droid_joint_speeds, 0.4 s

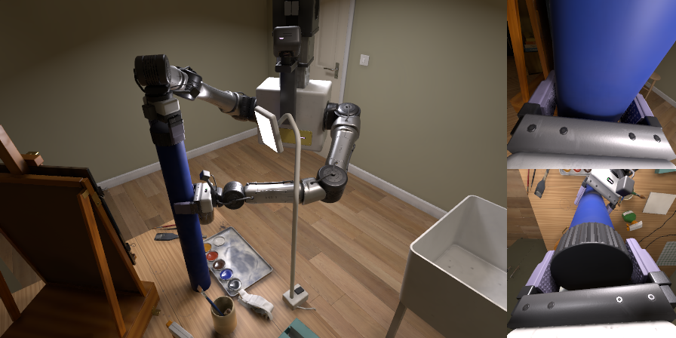R joints 125 18 -107 43 117 -110 -132, 628 -214 677, 0 0 -100, 38 93 0, 87. L joints 76 4 -82 72 64 -2 10, 631 -219 439, 40 -92 0, -92 -40 0, 80. Torso joints 585. Camera 1246 288 1032, -78 -31 -54, -34 94 -4

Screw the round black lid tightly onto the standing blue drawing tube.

[0.02, 0.04, -0.09, 0.11, 0.09, 0.09, 0.03, 0.18, 0.00, 0.00, 0.00, 0.00, 0.00, 0.00, 0.00, 0.26, -0.001]
